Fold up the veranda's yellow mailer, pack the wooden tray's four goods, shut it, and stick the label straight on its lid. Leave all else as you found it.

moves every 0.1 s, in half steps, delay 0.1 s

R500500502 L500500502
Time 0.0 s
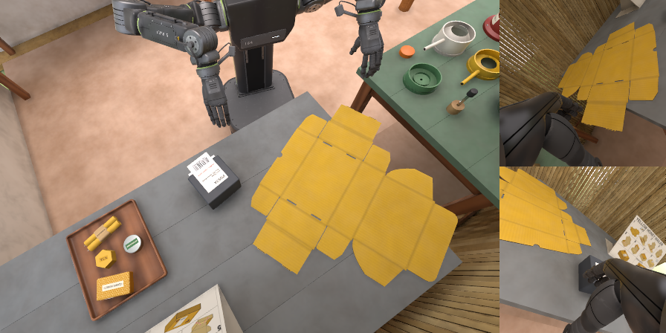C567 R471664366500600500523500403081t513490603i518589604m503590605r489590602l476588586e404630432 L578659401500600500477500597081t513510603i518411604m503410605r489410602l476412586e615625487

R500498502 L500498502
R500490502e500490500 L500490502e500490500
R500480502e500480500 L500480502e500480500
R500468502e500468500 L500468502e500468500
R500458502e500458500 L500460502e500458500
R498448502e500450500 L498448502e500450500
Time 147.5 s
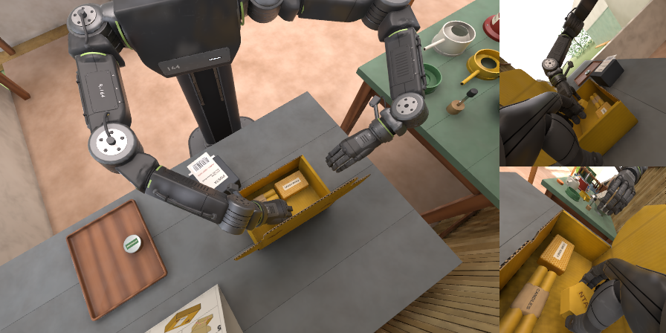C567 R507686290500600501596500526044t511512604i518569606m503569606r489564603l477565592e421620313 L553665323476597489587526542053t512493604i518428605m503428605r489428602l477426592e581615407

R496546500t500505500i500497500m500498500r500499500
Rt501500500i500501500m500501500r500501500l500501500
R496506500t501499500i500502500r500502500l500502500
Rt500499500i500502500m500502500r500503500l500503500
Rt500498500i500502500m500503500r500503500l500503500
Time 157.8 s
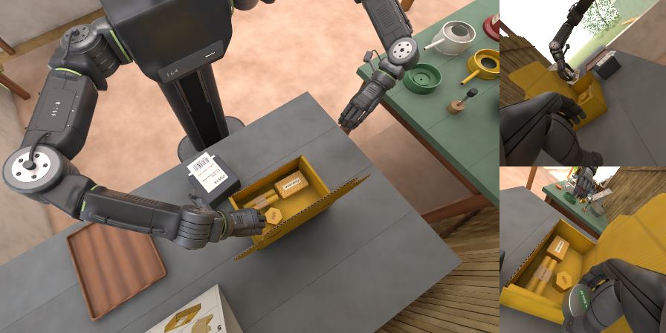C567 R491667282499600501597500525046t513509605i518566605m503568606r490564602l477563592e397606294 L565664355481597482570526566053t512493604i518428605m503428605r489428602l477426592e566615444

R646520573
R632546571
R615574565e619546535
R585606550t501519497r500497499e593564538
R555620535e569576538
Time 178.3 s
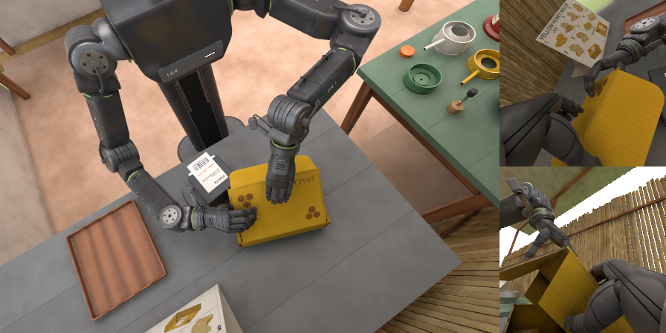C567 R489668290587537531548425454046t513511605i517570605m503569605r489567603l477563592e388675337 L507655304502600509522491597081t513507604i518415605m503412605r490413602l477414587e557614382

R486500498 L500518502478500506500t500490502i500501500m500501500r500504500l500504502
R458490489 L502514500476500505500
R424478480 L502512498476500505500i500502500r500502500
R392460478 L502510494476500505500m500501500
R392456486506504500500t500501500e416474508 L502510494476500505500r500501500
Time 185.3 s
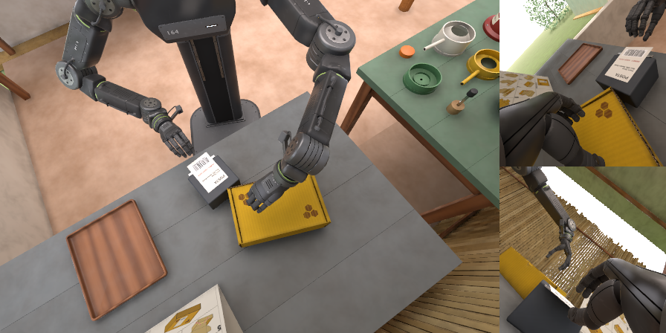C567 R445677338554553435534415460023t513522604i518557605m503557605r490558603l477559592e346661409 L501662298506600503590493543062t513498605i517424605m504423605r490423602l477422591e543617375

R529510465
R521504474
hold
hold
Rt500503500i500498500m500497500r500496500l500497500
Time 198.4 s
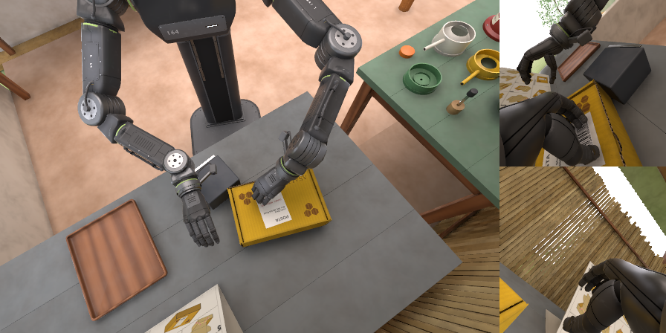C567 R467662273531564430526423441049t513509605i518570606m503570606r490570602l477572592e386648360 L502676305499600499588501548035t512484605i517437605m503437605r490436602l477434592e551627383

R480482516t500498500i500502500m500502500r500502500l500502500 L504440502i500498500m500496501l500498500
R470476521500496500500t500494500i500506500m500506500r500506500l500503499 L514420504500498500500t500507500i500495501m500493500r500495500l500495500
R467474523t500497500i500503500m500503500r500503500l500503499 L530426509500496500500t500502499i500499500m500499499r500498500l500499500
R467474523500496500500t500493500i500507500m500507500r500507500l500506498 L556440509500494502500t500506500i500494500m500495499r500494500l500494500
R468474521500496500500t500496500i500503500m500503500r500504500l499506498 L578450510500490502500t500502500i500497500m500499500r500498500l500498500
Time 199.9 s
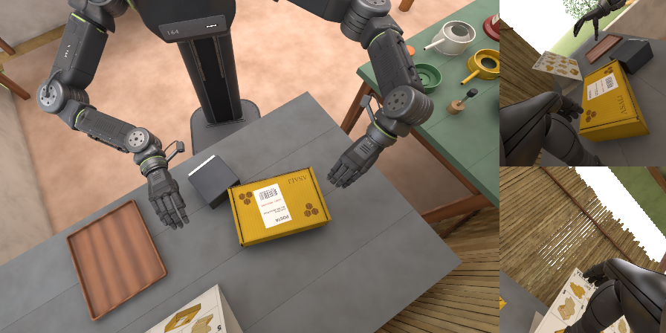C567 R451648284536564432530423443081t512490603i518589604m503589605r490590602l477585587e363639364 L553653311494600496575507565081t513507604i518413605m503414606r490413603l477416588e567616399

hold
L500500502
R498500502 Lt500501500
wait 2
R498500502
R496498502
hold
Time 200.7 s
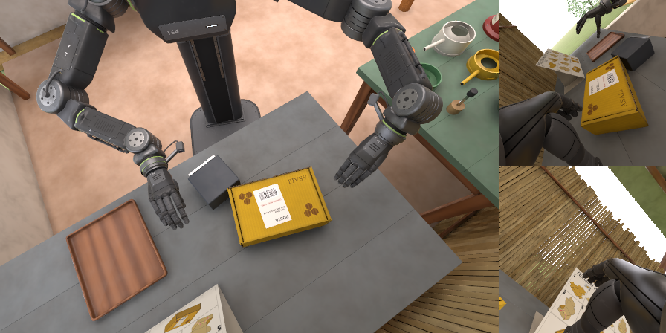C567 R451648284536564432530423443081t512490603i518589604m503589605r490590602l477585587e363639364 L556653311495600495575507566081t513511603i518411604m503411606r490411603l477414587e568616400

L500500502
hold
hold
hold
hold
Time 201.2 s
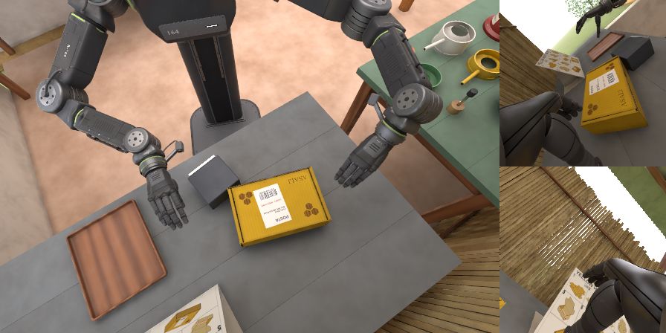C567 R451648284536564432530423443081t512490603i518589604m503589605r490590602l477586587e362639364 L556653311495600495575507566081t513511603i518411604m503411606r490411603l477414587e568616400

hold
hold
hold
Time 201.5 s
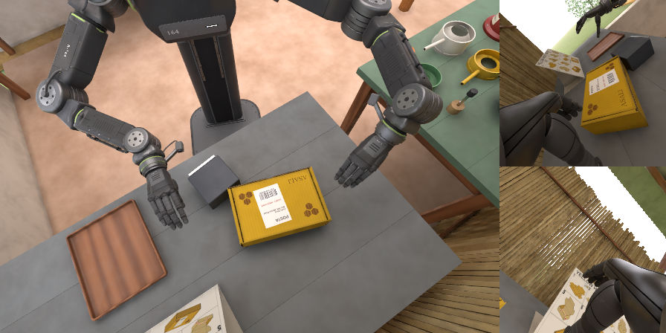C567 R451648284536564432530423443081t512490603i518589604m503589605r490590602l477586587e362639364 L556653311495600495575507566081t513511603i518411604m503411606r490411603l477414587e568616400

hold
hold
hold
hold
hold
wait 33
done
